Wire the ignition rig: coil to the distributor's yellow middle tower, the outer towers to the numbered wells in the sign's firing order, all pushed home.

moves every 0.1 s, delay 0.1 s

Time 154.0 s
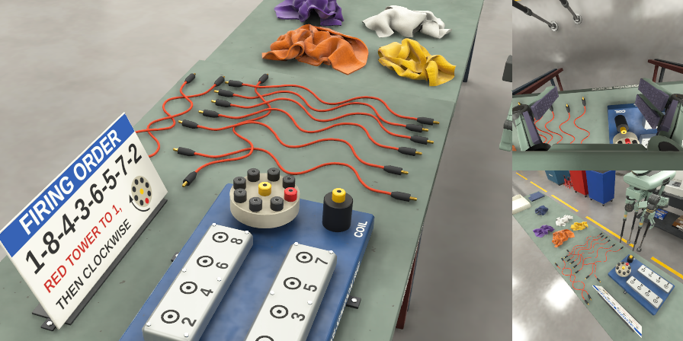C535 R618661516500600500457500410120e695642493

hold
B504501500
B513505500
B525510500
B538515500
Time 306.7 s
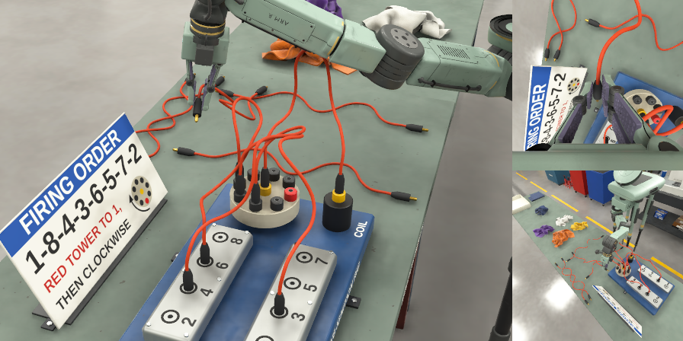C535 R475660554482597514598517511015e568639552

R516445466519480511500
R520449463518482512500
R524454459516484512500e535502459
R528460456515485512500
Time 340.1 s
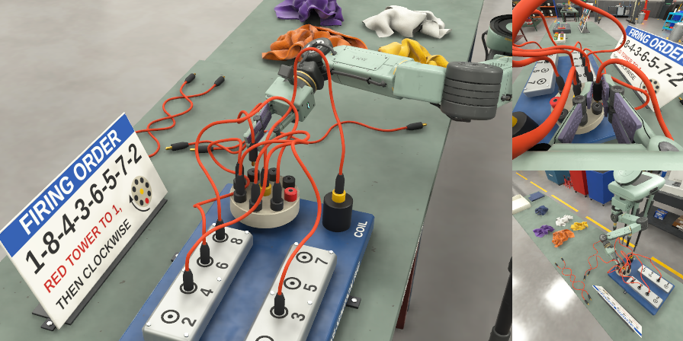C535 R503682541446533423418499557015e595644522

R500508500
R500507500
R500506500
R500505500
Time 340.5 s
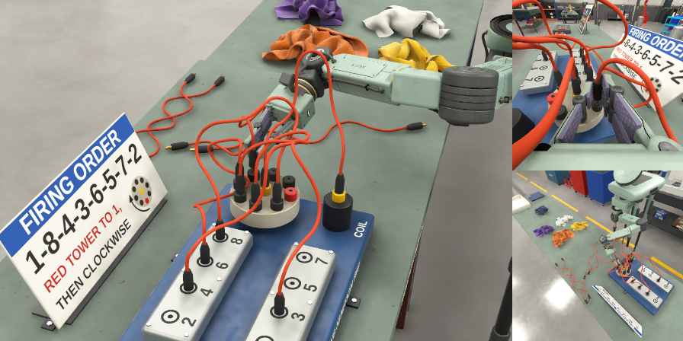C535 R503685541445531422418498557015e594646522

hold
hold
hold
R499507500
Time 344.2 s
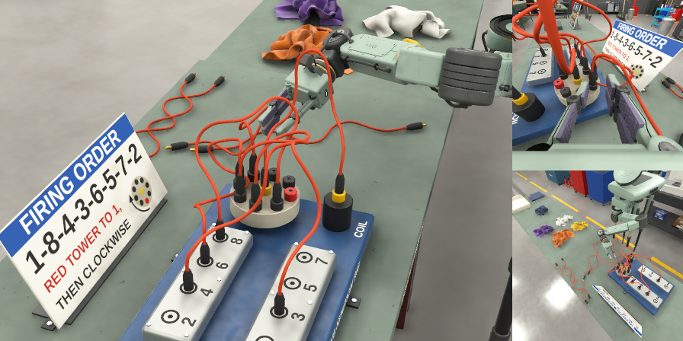C535 R514680561437540433427501569028e596637524

R523486560507527483500e508504494
R519488559506530481500e505507493
R513490554505531481500
R506493548504532481500
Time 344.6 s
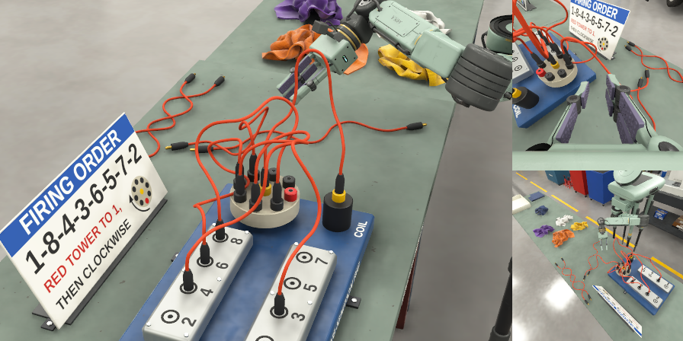C535 R523674585429561465461508592028e598639522

R498497541503532481500
R491500534502532481500
R486502528501532481500
R483502524499533482500
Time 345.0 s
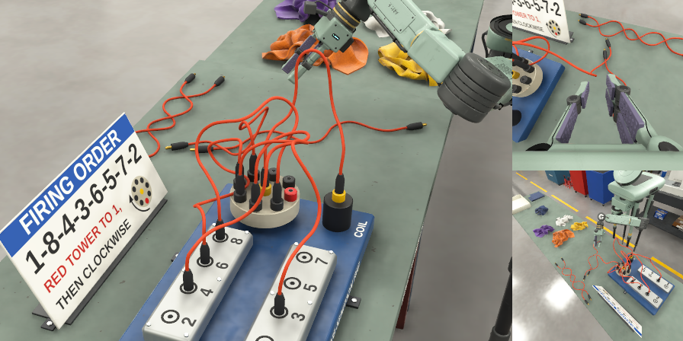C535 R522673601440580497507509599028e593645523

R482503520496533484500
R481504517494533485500
R480504514492533486500
R479503511490533489500
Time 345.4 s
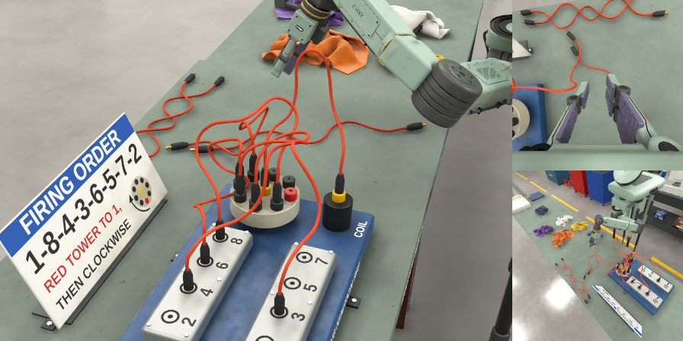C535 R514674609465592514553507584028e581648531

R478503509489533491500
R478504507488533493500
R477505504487533495500
R475505502486534496500
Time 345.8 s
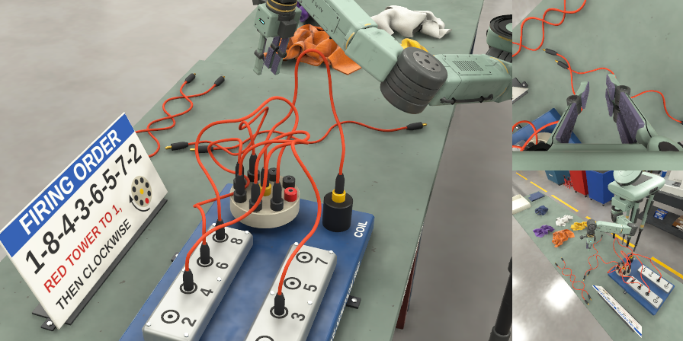C535 R505676613484598511587509549028e570647544

R474507500486534497500
R472510499487535499500
R470513497487535500500
R469514495488535501500
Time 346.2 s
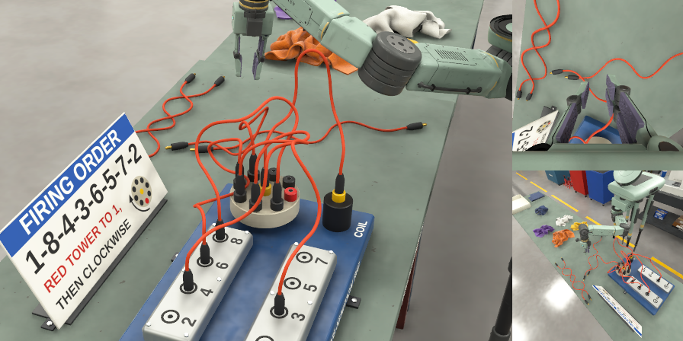C535 R494679613491600498600509500028e562646557

R468516493488535502500
R466518491489535503500
R464521490489536504500
R464523489490536505500
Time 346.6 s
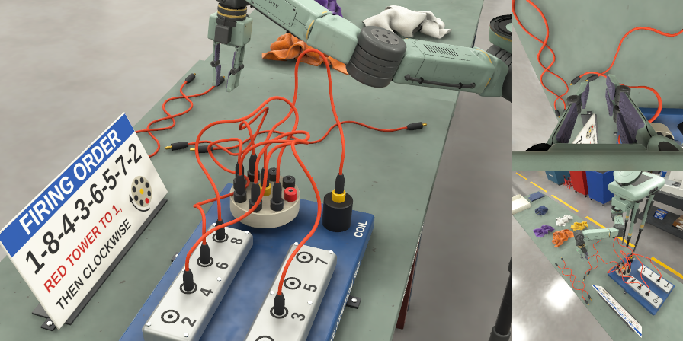C535 R480686610486598488586506450028e558648565

R465526489491535505500
R467529490492533506500
R471532492494528506500
R477533493495522505500
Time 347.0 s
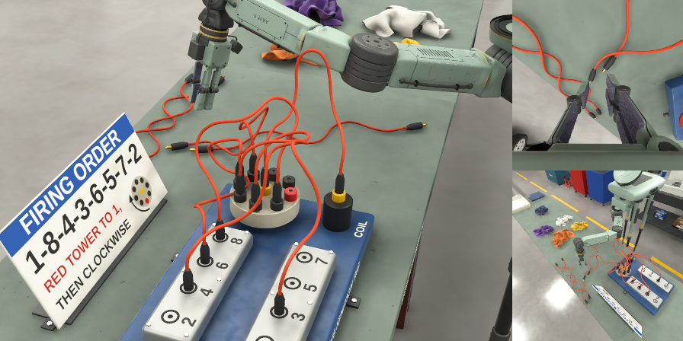C535 R466698606474595486553502415028e557654565

R484532495497516504500
R491527498499509503500
R496520499500505502500
R498509499
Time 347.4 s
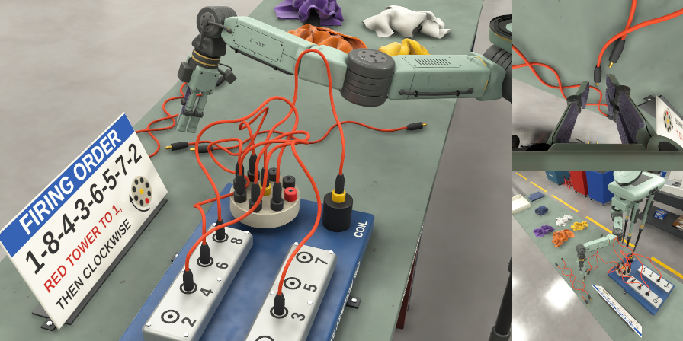C535 R460710604467594488535500406028e557660563

hold
hold
R500512501500501500497
R499522502500502500500e498515499
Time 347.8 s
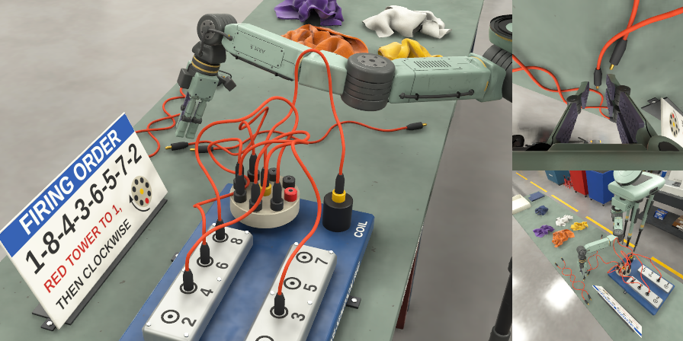C535 R460711604466593488534501406028e557661562

R499524501
R499516501
R500508500
hold
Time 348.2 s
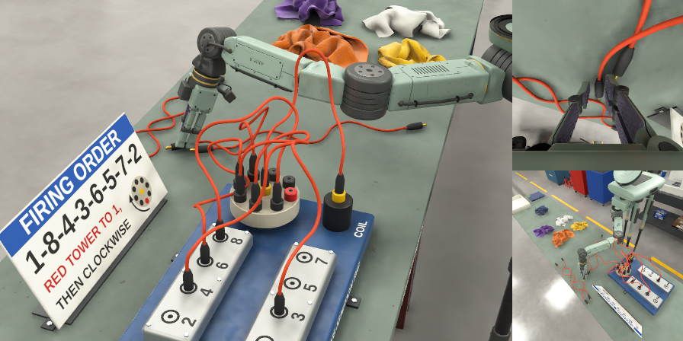C535 R460720604466593489532501405025e556666562

hold
R500501500500500500475
hold
hold
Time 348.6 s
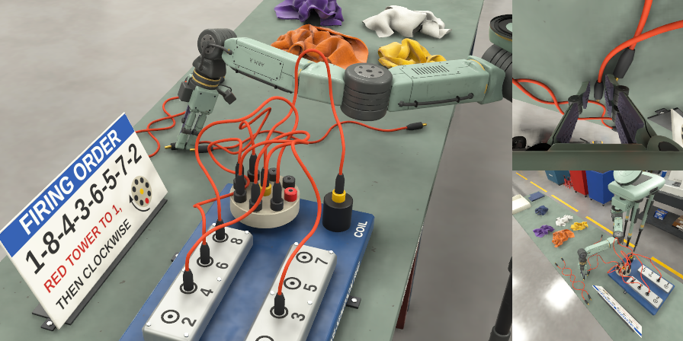C535 R460720604466593489532501405025e556666562

R500501500
hold
hold
hold
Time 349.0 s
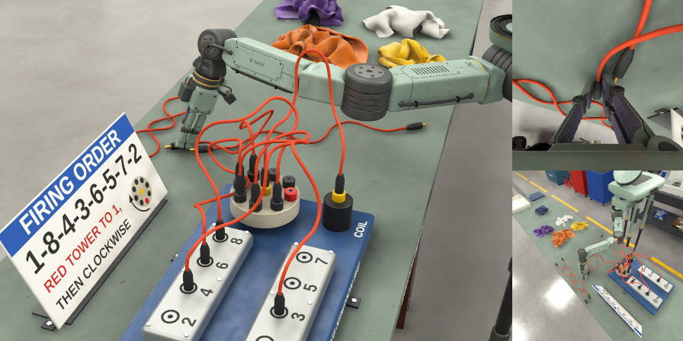C535 R460720604466593489532501405015e556666562

hold
hold
hold
R500486500
